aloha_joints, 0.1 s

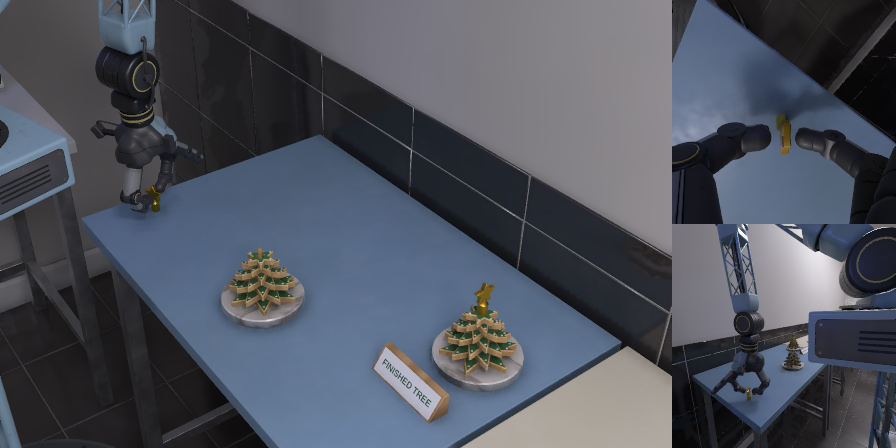R joints -6 45 3 143 4 -13 -14, 442 61 30, 9 3 -100, 95 31 9, 23, tips 0 -25 158, 30 124 157, 0 22 160, -30 125 156. Torso joints 627. Camera -445 -1141 971, 63 53 -57, 64 -77 -1
[-0.103, 0.788, 0.044, 2.496, 0.062, -0.232, -0.246, 0.15, 0.000, -0.025, 0.158, 0.030, 0.124, 0.157, 0.000, 0.022, 0.160, -0.030, 0.125, 0.156, 0.627]

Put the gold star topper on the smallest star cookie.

[-0.103, 0.794, 0.044, 2.495, 0.063, -0.239, -0.246, 0.15, 0.000, -0.025, 0.158, 0.030, 0.123, 0.158, 0.000, 0.019, 0.159, -0.030, 0.123, 0.159, 0.627]
